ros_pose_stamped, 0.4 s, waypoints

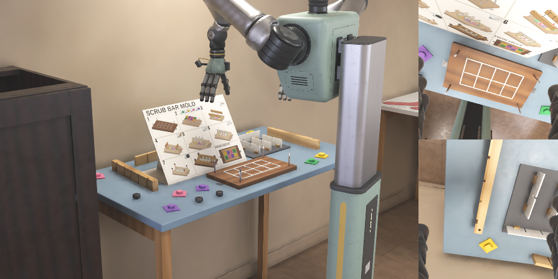R 396 -555 1068, 0 0 -100, 0 100 0, 126, tips 0 -75 145, 23 74 147, 0 74 147, -23 74 147. L 482 -58 1146, 0 0 -100, 0 -100 0, 126, tips 0 76 145, 23 -74 147, 0 -74 147, -23 -74 147. Base. Camera -744 1868 1638, 53 -80 -28, -84 -55 -1
right_pose: {position: {x: 0.3957, y: -0.5548, z: 1.0679}, orientation: {x: 0.000, y: -1.000, z: -0.001, w: 0.001}}
right_gripper: {position: 0.1261}
right_thumb: {thumb_x: 0.0000, thumb_y: -0.0753, thumb_z: 0.1451}
right_index: {index_x: 0.0230, index_y: 0.0736, index_z: 0.1467}
right_middle: {middle_x: 0.0000, middle_y: 0.0736, middle_z: 0.1467}
right_ring: {ring_x: -0.0230, ring_y: 0.0736, ring_z: 0.1467}
left_pose: {position: {x: 0.4822, y: -0.0576, z: 1.1460}, orientation: {x: -1.000, y: 0.000, z: 0.000, w: 0.001}}
left_gripper: {position: 0.1261}
left_thumb: {thumb_x: 0.0000, thumb_y: 0.0758, thumb_z: 0.1448}
left_index: {index_x: 0.0230, index_y: -0.0741, index_z: 0.1465}
left_middle: {middle_x: 0.0000, middle_y: -0.0741, middle_z: 0.1465}
left_ring: {ring_x: -0.0230, ring_y: -0.0741, ring_z: 0.1465}
base: {forward: 0.0000, left: 0.0000, turn_left: 0.000}

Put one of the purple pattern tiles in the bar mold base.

right_pose: {position: {x: 0.3963, y: -0.5543, z: 1.0405}, orientation: {x: 0.000, y: -1.000, z: 0.000, w: 0.001}}
left_pose: {position: {x: 0.4825, y: -0.0584, z: 1.1177}, orientation: {x: -1.000, y: 0.000, z: 0.001, w: 0.000}}
